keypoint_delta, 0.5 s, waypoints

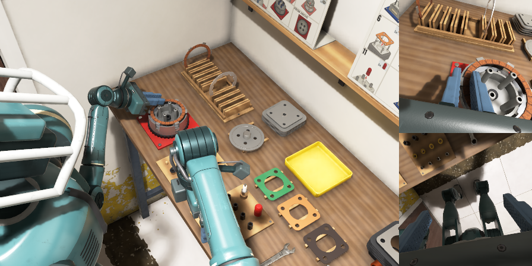R -9 759 454, 0 100 0, 32 0 -95, 110. L -136 974 1002, 76 48 44, 50 1 -87, 15. Base. Camera 1047, 0 75 66, 100 0 0

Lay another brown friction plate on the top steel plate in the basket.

R500500500 L499506501508500483493500510 B500500500
